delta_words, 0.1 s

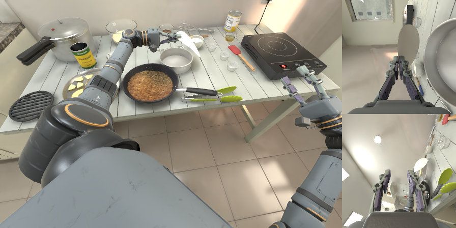R 398 294 341, -40 -26 88, -11 97 24, 45. L 32 342 687, 98 6 18, -6 100 -1, 1. Camera 496, 0 83 56, 100 0 0

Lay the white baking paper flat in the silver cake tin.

R right 0 L left 23 down 40 near 6 tipnear 1 tipleft 3 close 1
